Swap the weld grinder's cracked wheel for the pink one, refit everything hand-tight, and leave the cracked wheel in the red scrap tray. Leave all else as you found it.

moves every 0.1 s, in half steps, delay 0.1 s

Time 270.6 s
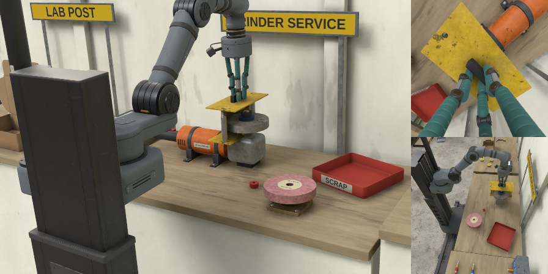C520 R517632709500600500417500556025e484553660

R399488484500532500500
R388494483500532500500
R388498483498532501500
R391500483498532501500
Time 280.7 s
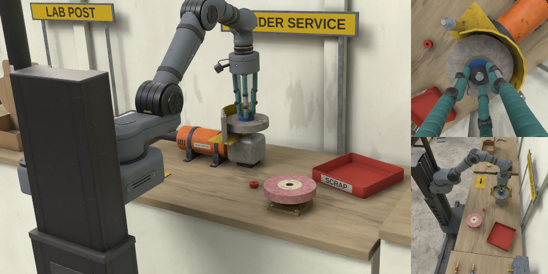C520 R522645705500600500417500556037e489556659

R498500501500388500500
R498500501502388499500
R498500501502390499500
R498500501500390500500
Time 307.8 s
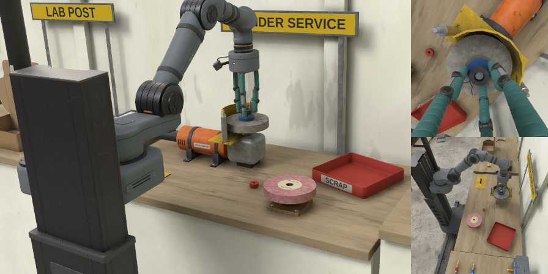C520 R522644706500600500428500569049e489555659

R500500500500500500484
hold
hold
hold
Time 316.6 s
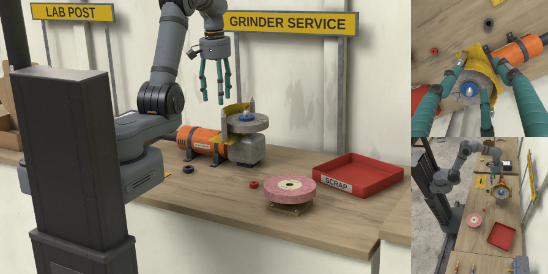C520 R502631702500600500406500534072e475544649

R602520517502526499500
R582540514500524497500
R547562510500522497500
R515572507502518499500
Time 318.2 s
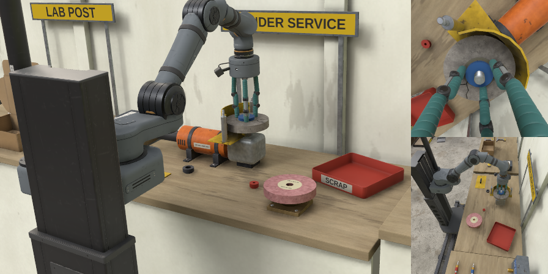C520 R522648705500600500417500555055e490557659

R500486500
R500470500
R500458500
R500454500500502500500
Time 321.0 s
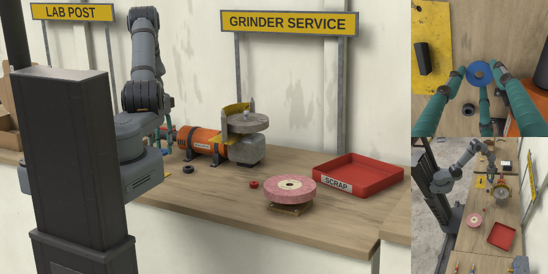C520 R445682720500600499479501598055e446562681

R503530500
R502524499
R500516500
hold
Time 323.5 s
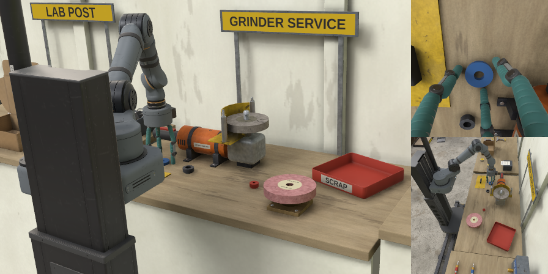C520 R446690720500600500480500598070e439567687

R500476500e485490483
R502446499
R504418499
R506402498502504499500
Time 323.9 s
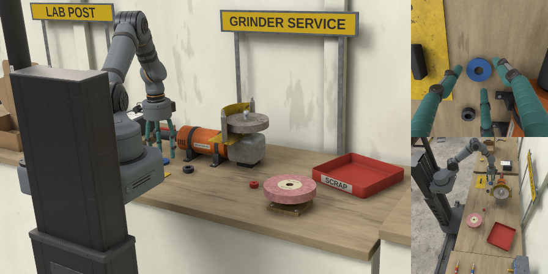C520 R446682720500600500480500598070e436565683

R519398496504512499500
R537402493506522501500
R555410490508530501500
R562418489511534502500
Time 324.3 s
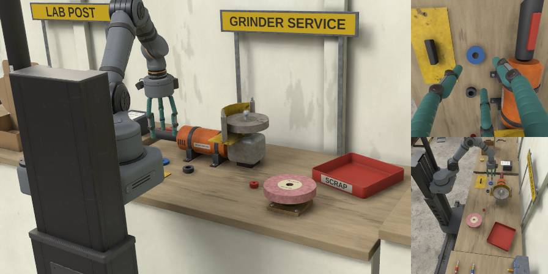C520 R451660719501600504492496600070e436552672

R565426487514536499500
R572430487516534498500
R581436485519530496500
R590442484524526495500
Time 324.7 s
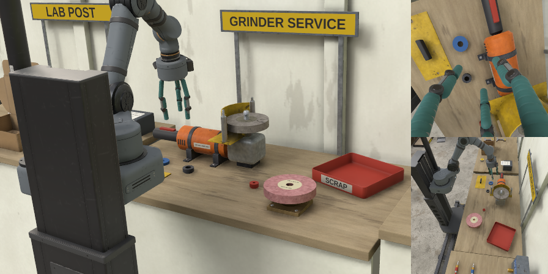C520 R466644716504599516517484597070e440544660

R596452482527522493500
R597462481531516492500
R602472480535510490500
R603478479535508487500
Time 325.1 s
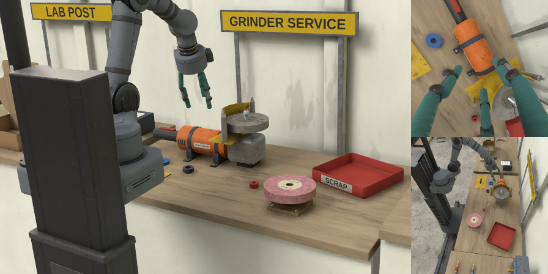C520 R484636713511594533528465589070e443538647

R599482480532506486500e531492468
R592482480531506488500
R583486479530504490500
R572492477528500492500
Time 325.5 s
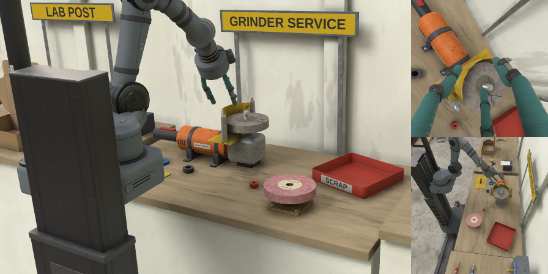C520 R507631708522580556529440575070e450537639

R565496474530496490500
R555502470530490490500
R548508465532486489500
R539514459531480492500
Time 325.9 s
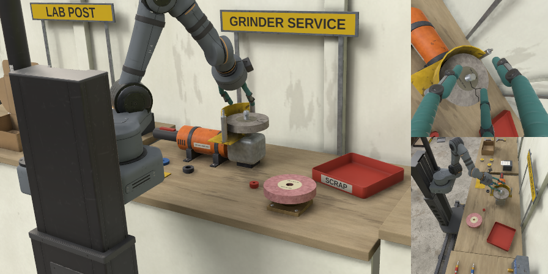C520 R520631701523564573522423560070e463539636

R529520454530478493500e609546460
R519522454530476493500e611554451
R511524457528474494500e608566448
R511528457528474494500e612574443
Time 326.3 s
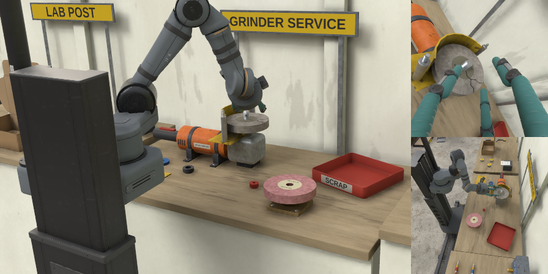C520 R525635692513545588509411544070e485548628

R508534460529474496500e607586444
R506540464530476498500e604598446
R505546469529476499500e597606453
R503554478530478500500e586620465
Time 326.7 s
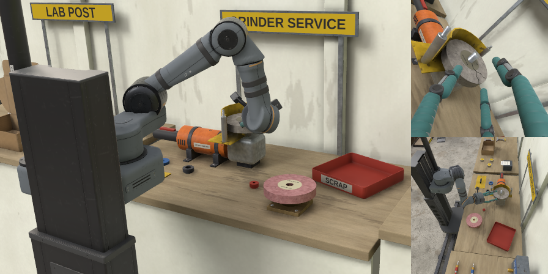C520 R527643683497524597500403524070e508566616

R501562484530478503500
R498556491525482504500
R498546494520488503500
R498526497510494500500
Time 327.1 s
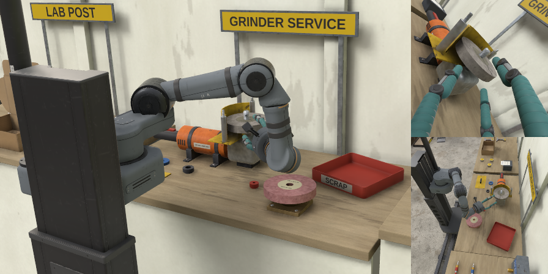C520 R528655680482503598500400503070e525592610

R497510500
hold
hold
R494500519500500500488
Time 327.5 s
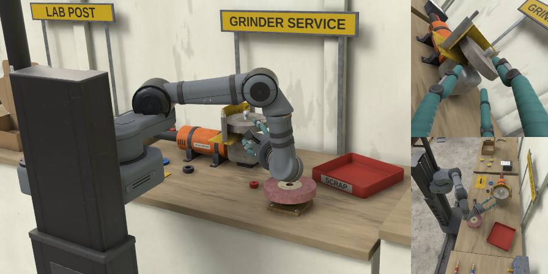C520 R527657680480500598500400500070e527599609

R488500538
R487500547
R489500543
R493498538
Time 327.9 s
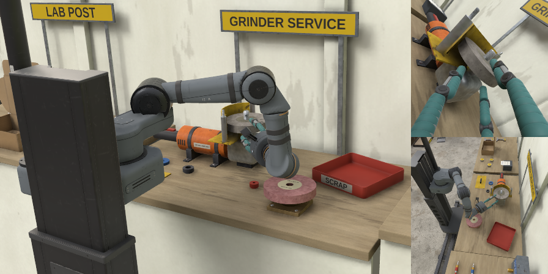C520 R525657686480500598500400500058e526599615

R493498535
R497500522
hold
hold
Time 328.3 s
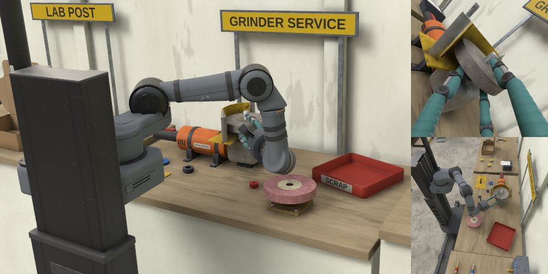C520 R524657693480500598500400500058e524599621

hold
R500500500500500500460
R500500500500500500460
R500500500500500500460
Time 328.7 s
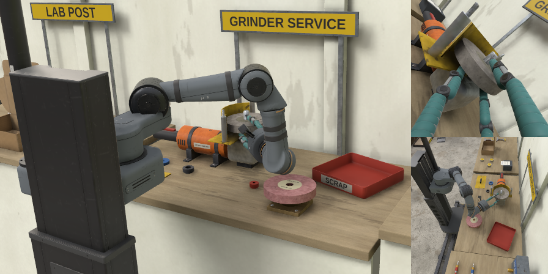C520 R524657693480500598500400500053e524599621

R500500500500500500460
R500500500500500500460
R500500500500500500490
R500500500500500500490
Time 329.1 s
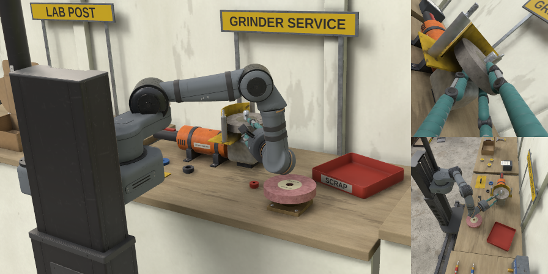C520 R524657693480500598500400500038e524599621

R500500500500500500490
hold
R500490500503502500500
R500476500504502499500
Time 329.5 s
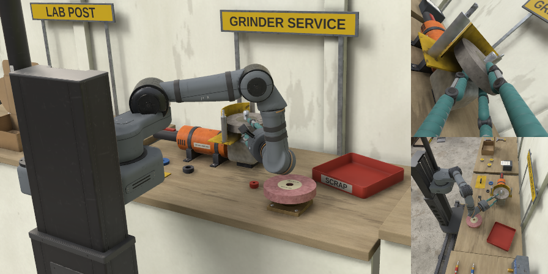C520 R524657693480500598500400500038e525599621

R500462500506500501500
R500454500
R500456500
R500454500
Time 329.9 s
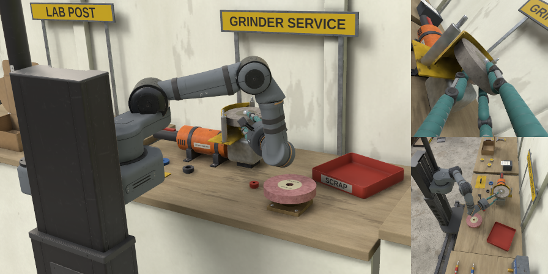C520 R524650693480500598500400500037e523594621

R500454500
R500452497
R510450493504504499500
R522448486503512500500
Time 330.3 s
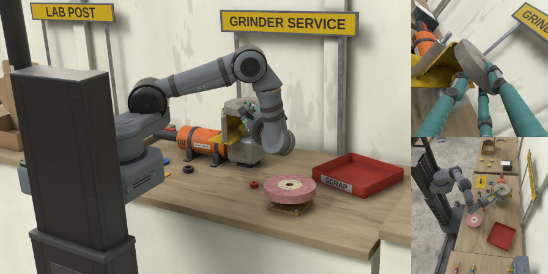C520 R524641693481500598500400500037e521586621

R545464470500522500500
R564484458497530500500
R578496450496536501500
R579500452496534501500
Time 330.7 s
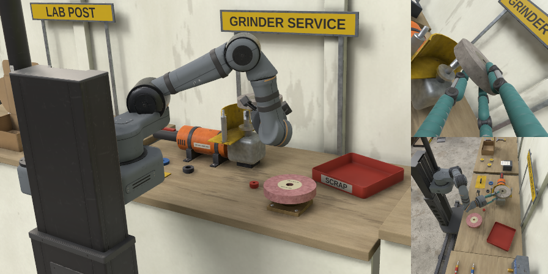C520 R535636687500505600500400505037e517577616

R580504454494532502500
R586508455491532504500
R591512455489534505500
R594514456489534505500
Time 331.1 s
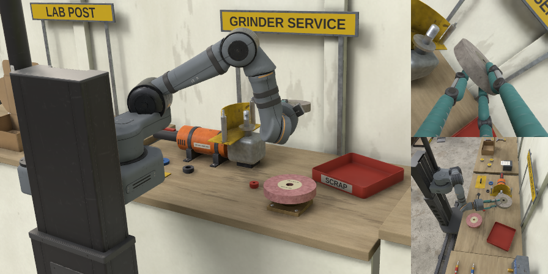C520 R554639677524516596506401515037e515572610

R591516455489532505500
R594516456489532505500
R591516455489532505500
R592516457489532505500
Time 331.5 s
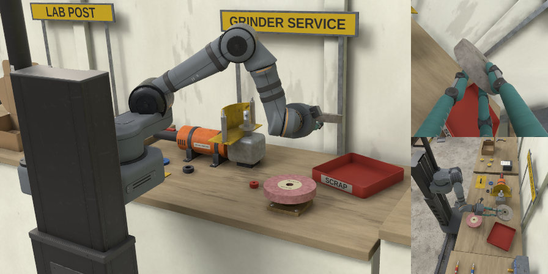C520 R574644667546529584517404524037e514569610

R591518455488532507500
R588522458488532504500
R574540463488532504500
R556558471491530504500
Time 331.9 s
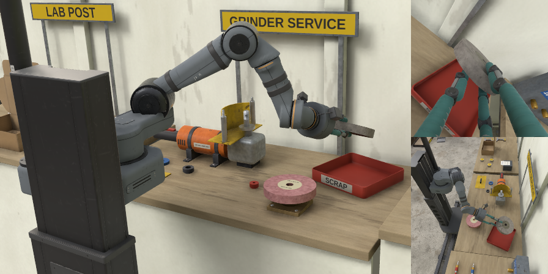C520 R593650658562542566530409529037e515568612

R532562486494524505500
R514556495497516502500
R502532499
R498506501502502496500
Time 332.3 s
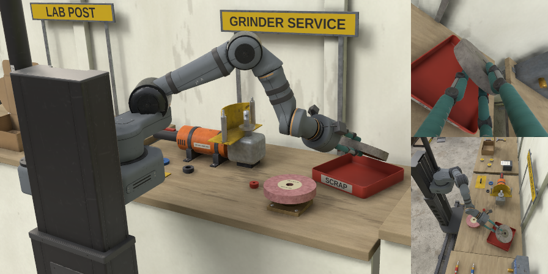C520 R599665654569550552540413529037e518576618

R500490500502500496500
hold
hold
R498494501504500495500
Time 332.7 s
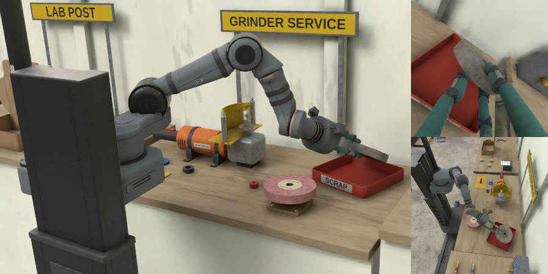C520 R599665654569550552540413529037e518577618

hold
R497502502
R498518507502496493500
R497530510
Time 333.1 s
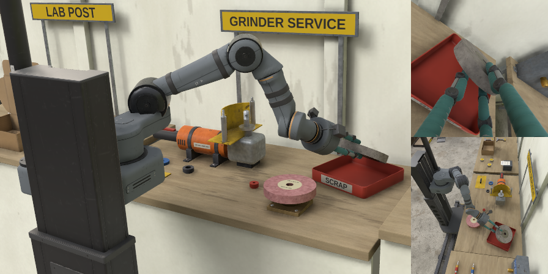C520 R599666655570549552540413529037e518578618

R498532504502498496500
R498524501
R497514500
R499510498
